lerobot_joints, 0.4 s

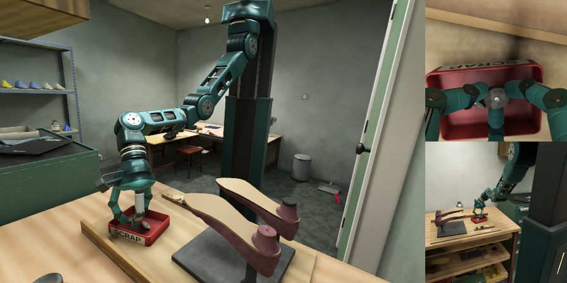R joints 16 39 48 41 -75 95, 619 -82 47, 9 -1 -100, -49 -87 -3, 21, tips 0 -18 151, 17 10 152, -16 9 151. Torso joints 622. Base. Camera 949 278 373, -89 -40 -24, -42 91 5
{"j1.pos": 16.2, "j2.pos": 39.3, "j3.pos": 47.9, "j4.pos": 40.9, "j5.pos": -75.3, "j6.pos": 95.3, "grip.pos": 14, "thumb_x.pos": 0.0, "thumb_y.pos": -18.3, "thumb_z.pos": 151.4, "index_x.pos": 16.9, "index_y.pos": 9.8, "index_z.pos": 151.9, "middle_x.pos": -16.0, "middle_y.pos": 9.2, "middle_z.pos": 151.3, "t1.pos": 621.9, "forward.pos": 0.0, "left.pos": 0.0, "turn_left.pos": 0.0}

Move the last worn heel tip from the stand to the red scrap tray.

{"j1.pos": 16.2, "j2.pos": 40.0, "j3.pos": 43.9, "j4.pos": 41.6, "j5.pos": -72.6, "j6.pos": 92.9, "grip.pos": 15, "thumb_x.pos": 0.0, "thumb_y.pos": -19.4, "thumb_z.pos": 151.4, "index_x.pos": 18.0, "index_y.pos": 9.8, "index_z.pos": 151.9, "middle_x.pos": -17.1, "middle_y.pos": 9.3, "middle_z.pos": 151.4, "t1.pos": 621.9, "forward.pos": -0.1, "left.pos": 0.0, "turn_left.pos": 0.0}
